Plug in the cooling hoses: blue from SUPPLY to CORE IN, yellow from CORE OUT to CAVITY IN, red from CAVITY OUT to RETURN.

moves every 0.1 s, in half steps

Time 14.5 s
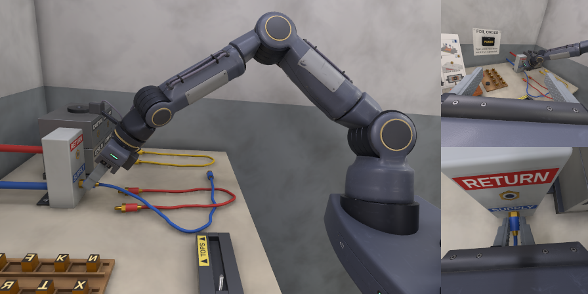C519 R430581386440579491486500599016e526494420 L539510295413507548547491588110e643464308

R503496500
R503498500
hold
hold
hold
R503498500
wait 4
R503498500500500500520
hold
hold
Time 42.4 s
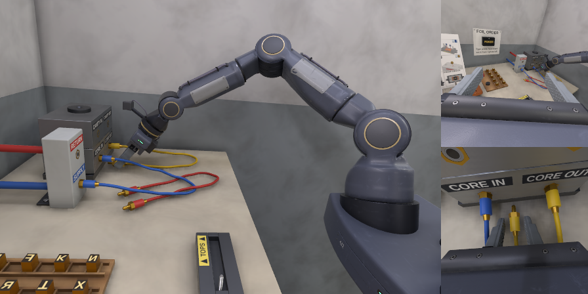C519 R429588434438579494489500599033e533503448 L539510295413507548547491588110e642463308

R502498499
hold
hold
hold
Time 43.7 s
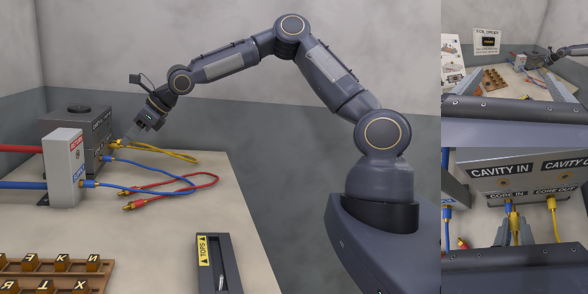C519 R435567427438578492488500599016e542490447 L539510295413507548547491588110e642463307

R495452474500498500500
R499472486
R501488494
hold
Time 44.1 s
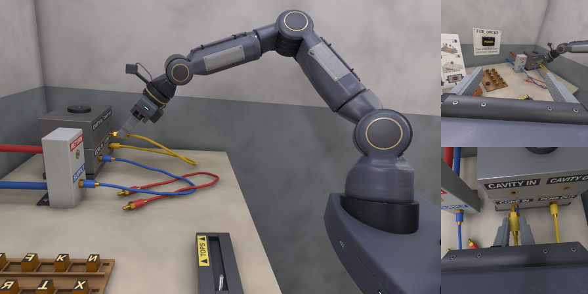C519 R435563424438578492487500599016e542488445 L539510295413507548547491588110e642463307

hold
hold
hold
R483498497
R468498497500500503500
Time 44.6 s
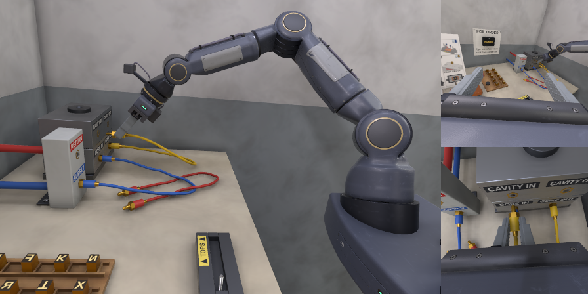C519 R432563424438578492487500599016e541489445 L539510295412507548547491588110e642463307

R464500495
R471498494
R474496495
R474496495
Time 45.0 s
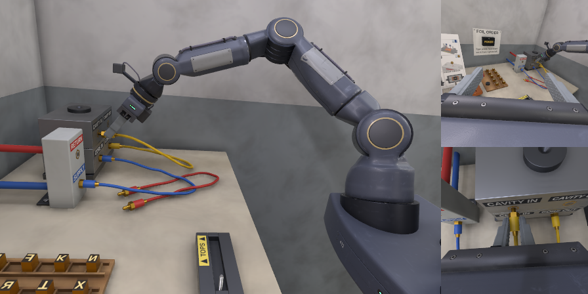C519 R427563424438578492487500599016e537493443 L539509295413507548547491588110e642463307

R468496494
R465496493
R465496493
hold
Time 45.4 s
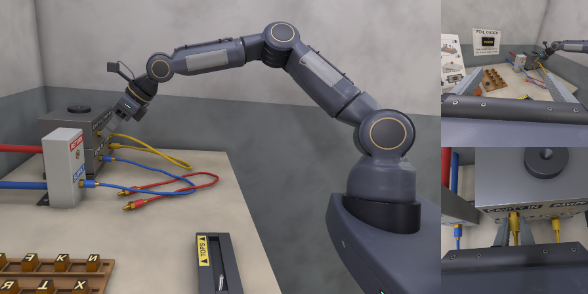C519 R425563423440579492487500599016e533496442 L540509295413507548547491588110e642463307

hold
hold
R493498498
R510498500
R513498500
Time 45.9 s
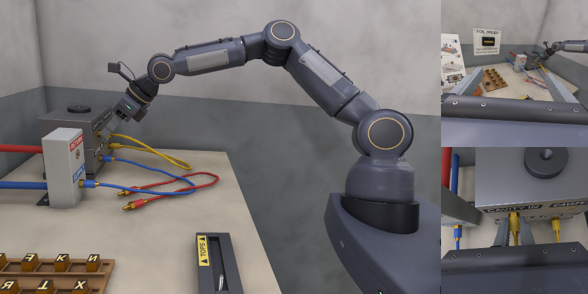C519 R425563423438578492487500599016e535495442 L539510295412507548547491588110e642463307

hold
hold
R504496499 B500500500
R504496499500500500500
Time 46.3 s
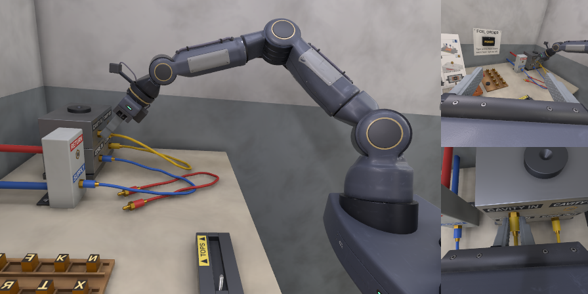C519 R425563423437577492487500599016e535494443 L539510295412507548547491588110e642463308

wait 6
R503498500500500500520
hold
hold
hold
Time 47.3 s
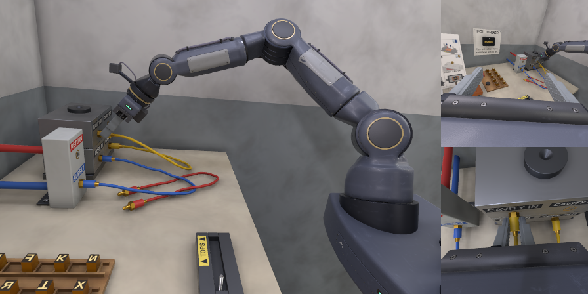C519 R425563423437577492487500599017e535494443 L539510295412507548547491588110e642463308

hold
hold
hold
R520480500500498500500
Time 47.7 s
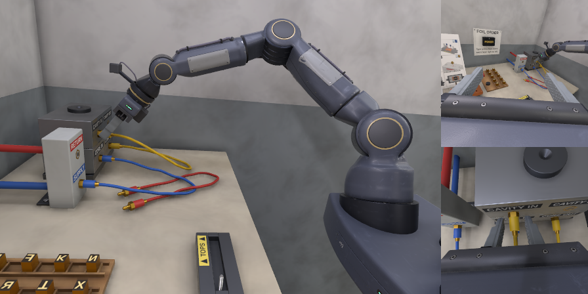C519 R425563423437577492487500599036e535494443 L539510295412507548547491588110e642463307

R548454502500496500500
R567456490500486500500
R569488469500472497500
R558518454502464496500
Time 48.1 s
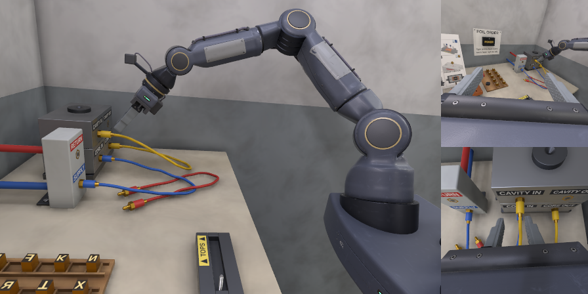C519 R436557421439578486477500597036e544487447 L539510295412507548547491588110e642463307

R555528450502460496497
R552530449500460497500
R553532451500462497500
R552536452500462497500
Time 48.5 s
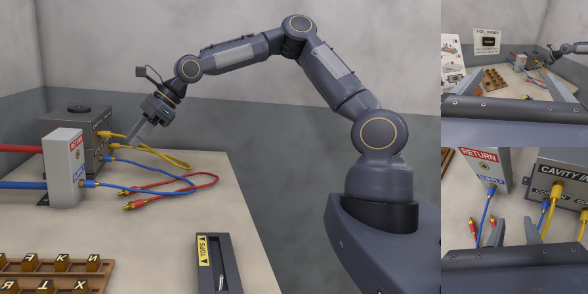C519 R447564410447579470450499587033e547490452 L539510295412507548547491588110e642463307

R550542456500460497500
R541548465500464497500
R530554473500470497500
R517540485500480497500e486538518
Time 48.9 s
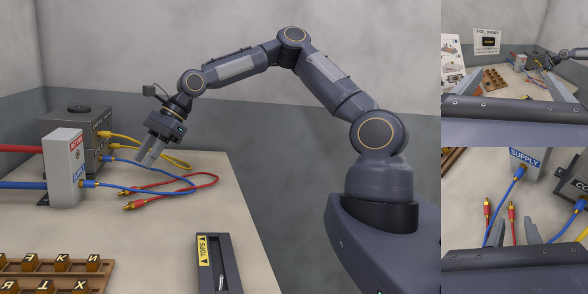C519 R455574402458580458430500571033e546498458 L539510295412507548547491588110e642463307

R508520494e493522510
Re500506503
hold
hold
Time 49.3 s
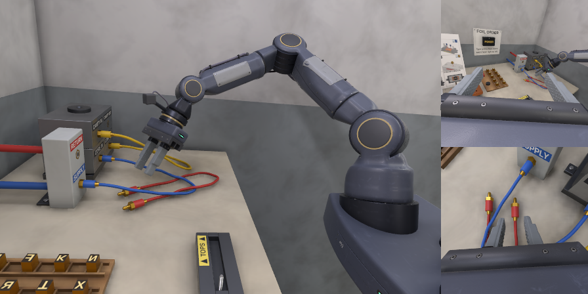C519 R456577402460581457427500568033e545501459 L539510295412507548547491588110e642463307

R499502496
R496512491501502502500
R492520489501504502500
R490522487500504500500
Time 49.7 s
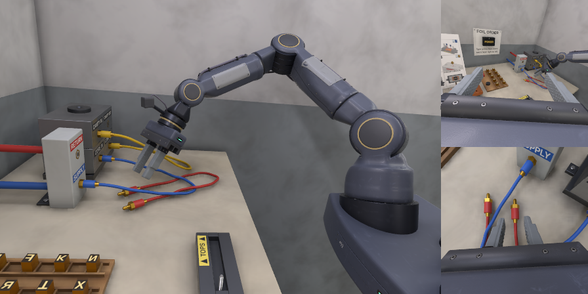C519 R455579400459581457428500569033e543501458 L539510295412507548547491588110e642463308

R490518487500504500500
R492520489
R490520487500504500500
R490520487
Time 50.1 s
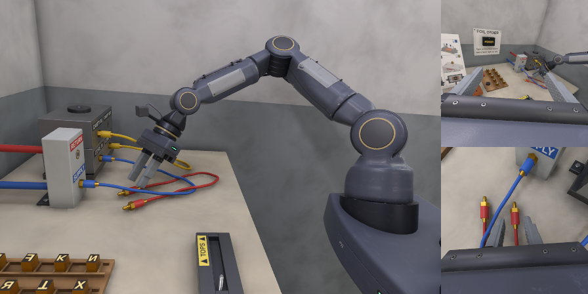C519 R452584398458581458429500571033e539503456 L539510295412507548547491588110e642463308

R490518487
R492520489503504500500
R494514492
hold
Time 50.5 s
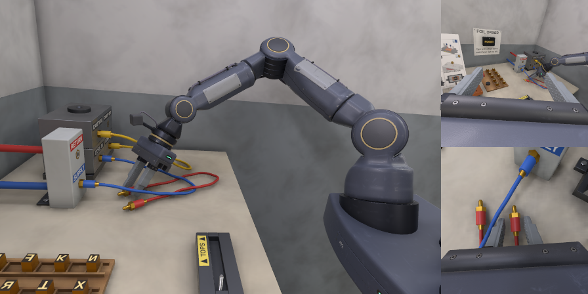C519 R450588395457581460431499572033e536505453 L539510295412507548547491588110e642463308

hold
R502498499500500500467
R502498499
hold
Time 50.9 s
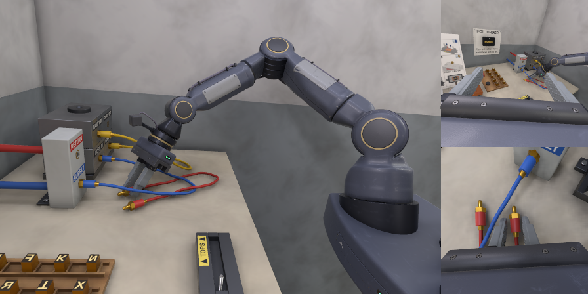C519 R450588395458581460431499572019e535505453 L539510295412507548547491588110e642463308

hold
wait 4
R501500502
hold
hold
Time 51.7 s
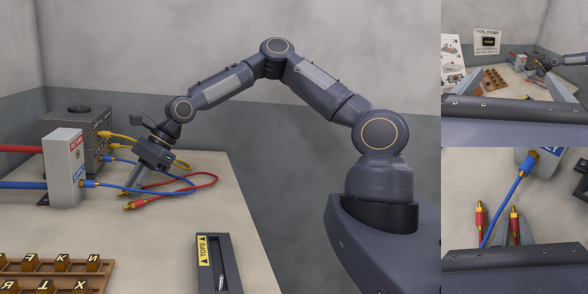C519 R450588395457581460431500572016e536505453 L539510295412507548547491588110e642463307

R501498502500502500500
R501486502500510500500
R498472501500520500500
R497460500500528500500
